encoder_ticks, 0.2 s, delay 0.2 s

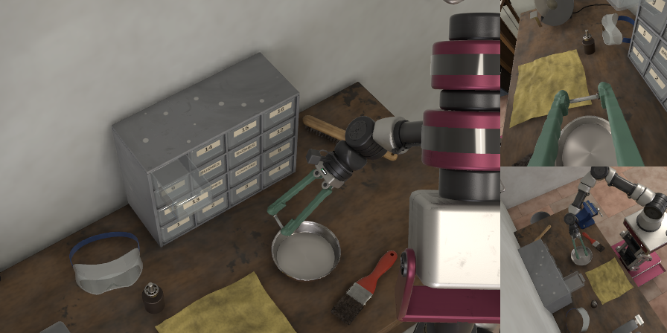R joints 62 72 57 100 -7 44 76, 542 -31 186, 9 77 -63, 99 -12 0, 45. Torso joints 323. Camera -264 580 1702, 51 -33 -80, -56 -83 -1
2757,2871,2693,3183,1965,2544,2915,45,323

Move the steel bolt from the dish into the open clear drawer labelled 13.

2701,2809,2752,3131,2016,2615,2974,42,324
